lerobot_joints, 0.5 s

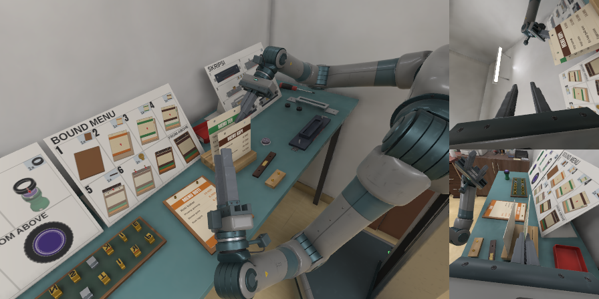R joints 68 12 -59 104 -104 70 1, 570 183 1006, 8 76 -65, 99 -14 -4, 2. L joints 15 8 68 120 -60 89 -150, 412 440 1092, 60 -60 54, 61 -9 -79, 35. Torso joints 642. Base. Camera 124 747 1454, 53 -57 -63, -77 -64 -5
{"right_j1.pos": 68.5, "right_j2.pos": 12.3, "right_j3.pos": -58.6, "right_j4.pos": 104.2, "right_j5.pos": -104.5, "right_j6.pos": 69.9, "right_j7.pos": 0.7, "right_grip.pos": 1, "left_j1.pos": 15.0, "left_j2.pos": 7.9, "left_j3.pos": 68.3, "left_j4.pos": 119.9, "left_j5.pos": -59.9, "left_j6.pos": 89.1, "left_j7.pos": -150.1, "left_grip.pos": 27, "t1.pos": 642.5, "forward.pos": 0.0, "left.pos": 0.0, "turn_left.pos": 0.0}

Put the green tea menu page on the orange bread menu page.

{"right_j1.pos": 70.1, "right_j2.pos": 11.9, "right_j3.pos": -57.8, "right_j4.pos": 103.8, "right_j5.pos": -103.3, "right_j6.pos": 70.9, "right_j7.pos": 1.4, "right_grip.pos": 0, "left_j1.pos": 15.0, "left_j2.pos": 7.9, "left_j3.pos": 68.3, "left_j4.pos": 119.9, "left_j5.pos": -59.9, "left_j6.pos": 89.1, "left_j7.pos": -150.1, "left_grip.pos": 27, "t1.pos": 642.5, "forward.pos": 0.0, "left.pos": 0.0, "turn_left.pos": 0.0}
